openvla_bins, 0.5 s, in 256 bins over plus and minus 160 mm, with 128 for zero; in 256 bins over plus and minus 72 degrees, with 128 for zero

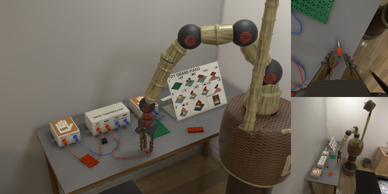R 10 277 1783, 1 85 52, 83 29 -48, 33. Base. Camera 1207, 0 -85 -52

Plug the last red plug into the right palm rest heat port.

128 138 134 128 128 128 0 128 128 128
